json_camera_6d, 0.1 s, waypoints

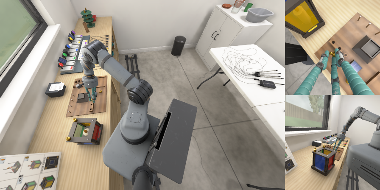R -408 40 852, -14 84 53, -98 -4 -20, 24. Base. Camera 838, 0 -53 -85
{"arm": {"position": [-0.408, 0.040, 0.852], "rotation": [0.142, 0.547, -0.825, -0.979, -0.043, -0.197], "gripper": 0.024}, "base": [0.000, 0.000, 0.000]}

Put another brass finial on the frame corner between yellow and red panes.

{"arm": {"position": [-0.403, 0.050, 0.820], "rotation": [0.058, 0.387, -0.920, -0.992, -0.083, -0.097], "gripper": 0.000}, "base": [0.000, 0.000, 0.000]}
